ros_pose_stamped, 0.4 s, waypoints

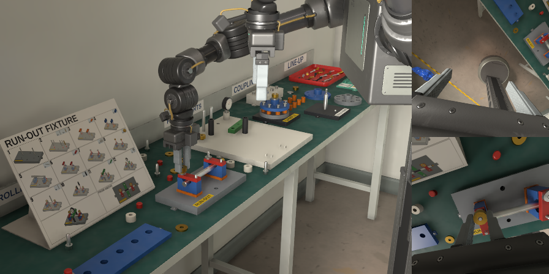R 588 -58 82, 0 0 -100, -60 -80 0, 25. L 400 330 442, 0 0 -100, 0 -100 0, 110. Base. Camera 486 1482 781, 2 -93 -37, -100 -2 0
right_pose: {position: {x: 0.5882, y: -0.0584, z: 0.0817}, orientation: {x: 0.949, y: -0.315, z: 0.000, w: 0.000}}
right_gripper: {position: 0.0254}
left_pose: {position: {x: 0.4004, y: 0.3301, z: 0.4416}, orientation: {x: -1.000, y: 0.000, z: 0.000, w: 0.000}}
left_gripper: {position: 0.1100}
base: {forward: 0.0000, left: 0.0000, turn_left: 0.000}

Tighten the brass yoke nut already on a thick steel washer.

right_pose: {position: {x: 0.5881, y: -0.0582, z: 0.0815}, orientation: {x: 0.926, y: -0.377, z: 0.001, w: 0.000}}
right_gripper: {position: 0.0154}
left_pose: {position: {x: 0.4002, y: 0.3300, z: 0.4418}, orientation: {x: -1.000, y: 0.000, z: 0.000, w: 0.000}}
